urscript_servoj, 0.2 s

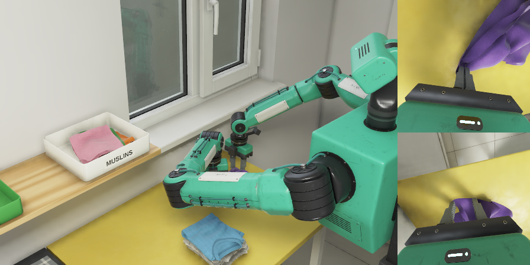R joints 88 21 -121 70 100 -60 -46, 689 -159 795, 0 0 -100, -100 -4 0, 42. L joints 69 16 -85 74 74 -84 20, 633 30 809, -6 -2 -100, -62 -78 5, 2. Torso joints 650. Base. Camera -458 1077 1907, 65 -58 -49, -67 -75 0
servoj([1.5417, 0.3712, -2.1112, 1.2247, 1.7429, -1.0400, -0.7968]) # right
rq_move(158) # right
servoj([1.1978, 0.2712, -1.4883, 1.2936, 1.2864, -1.4682, 0.3525]) # left
rq_move(250) # left
set_torso([0.650])
set_base([0.000, 0.000, 0.0000])

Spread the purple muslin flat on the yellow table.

servoj([1.5365, 0.3695, -2.1112, 1.2217, 1.7404, -1.0372, -0.7967]) # right
servoj([1.1978, 0.2708, -1.4884, 1.2927, 1.2864, -1.4683, 0.3525]) # left
rq_move(246) # left
set_base([0.000, 0.000, 0.0002])
